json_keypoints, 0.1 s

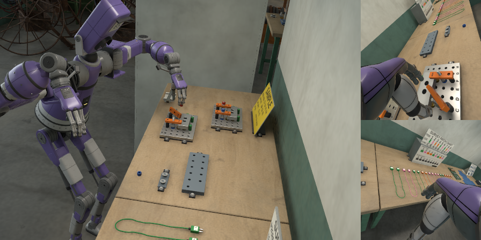R 375 -406 318, 0 0 -100, 92 -38 0, 96, tips 15 -12 123, 21 106 124, 4 106 125, -13 107 122. L 394 313 142, 4 -4 -100, -85 53 -6, 60, tips 15 -9 124, 24 -84 125, 6 -84 125, -10 -40 66. Base. Camera 1177 -1189 954, -39 78 -48, 87 48 7
{"right": {"points": [374.5, -406.7, 438.4, 321.2, -384.1, 318.4, 428.4, -428.5, 318.5], "thumb": [15.0, -12.1, 123.1], "index": [21.1, 105.7, 124.2], "middle": [4.0, 106.3, 125.3], "ring": [-12.5, 106.7, 121.6]}, "left": {"points": [388.6, 317.1, 261.5, 360.0, 334.1, 139.4, 427.8, 291.6, 143.9], "thumb": [14.8, -9.1, 124.3], "index": [23.9, -84.5, 125.1], "middle": [6.5, -84.0, 125.3], "ring": [-10.0, -40.3, 65.8]}, "base": [0.0, 0.0, 0.000]}

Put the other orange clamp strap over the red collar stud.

{"right": {"points": [374.7, -406.8, 438.4, 321.4, -384.1, 318.4, 428.5, -428.5, 318.4], "thumb": [14.9, -12.0, 123.1]}, "left": {"points": [393.7, 314.2, 264.8, 359.2, 330.3, 144.2, 431.1, 295.5, 145.4], "thumb": [14.9, -9.2, 124.3], "index": [23.8, -84.5, 125.1], "middle": [6.4, -84.1, 125.2], "ring": [-10.0, -40.3, 65.9]}, "base": [0.0, -0.1, 0.000]}
